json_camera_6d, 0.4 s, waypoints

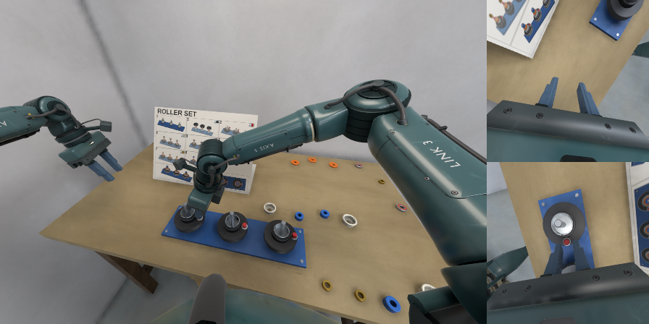R -124 141 475, -28 73 63, 21 -59 78, 21. L -416 33 519, 28 75 60, 7 61 -79, 38. Base. Camera 491, 0 -79 -61
{"right": {"position": [-0.124, 0.141, 0.475], "rotation": [-0.936, -0.352, -0.013, 0.211, -0.590, 0.779], "gripper": 0.021}, "left": {"position": [-0.416, 0.033, 0.519], "rotation": [0.959, -0.259, -0.118, 0.068, 0.612, -0.788], "gripper": 0.038}, "base": [0.000, 0.000, 0.000]}

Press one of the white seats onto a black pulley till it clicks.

{"right": {"position": [0.009, 0.095, 0.516], "rotation": [-0.925, -0.379, -0.042, 0.211, -0.599, 0.772], "gripper": 0.058}, "left": {"position": [-0.415, 0.033, 0.519], "rotation": [0.959, -0.258, -0.118, 0.068, 0.611, -0.789], "gripper": 0.038}, "base": [0.000, 0.000, 0.000]}
